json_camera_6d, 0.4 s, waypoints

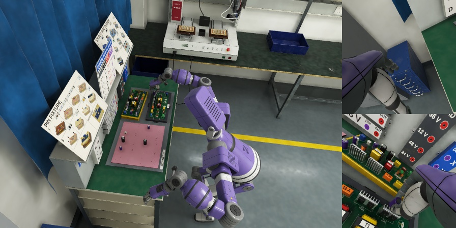R -139 -181 2024, -6 68 73, -99 -12 4, 5, tips 16 32 124, 16 59 125, 6 45 63, -10 43 56. L -79 446 1330, -6 67 74, 98 -10 17, 96, tips 15 12 123, 21 -106 124, 4 -106 125, -13 -107 122. Base. Camera 1480, 6 -68 -73
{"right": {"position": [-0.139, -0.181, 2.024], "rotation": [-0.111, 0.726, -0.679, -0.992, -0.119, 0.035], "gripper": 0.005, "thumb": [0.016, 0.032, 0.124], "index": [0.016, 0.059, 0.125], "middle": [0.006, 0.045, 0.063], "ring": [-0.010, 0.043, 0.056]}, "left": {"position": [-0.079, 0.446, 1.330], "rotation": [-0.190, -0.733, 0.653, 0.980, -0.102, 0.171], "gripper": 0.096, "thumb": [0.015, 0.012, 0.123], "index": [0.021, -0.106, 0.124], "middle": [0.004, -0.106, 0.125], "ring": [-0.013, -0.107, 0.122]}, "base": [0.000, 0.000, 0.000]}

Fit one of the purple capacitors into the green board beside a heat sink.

{"right": {"position": [-0.127, -0.203, 2.088], "rotation": [-0.112, 0.729, -0.675, -0.992, -0.119, 0.036], "gripper": 0.000, "thumb": [0.018, 0.049, 0.119], "index": [0.018, 0.043, 0.119], "middle": [0.006, 0.045, 0.063], "ring": [-0.010, 0.043, 0.056]}, "left": {"position": [-0.079, 0.447, 1.330], "rotation": [-0.190, -0.732, 0.654, 0.980, -0.102, 0.171], "gripper": 0.096, "thumb": [0.015, 0.012, 0.123], "index": [0.021, -0.106, 0.124], "middle": [0.004, -0.106, 0.125], "ring": [-0.013, -0.107, 0.122]}, "base": [0.000, 0.000, 0.000]}
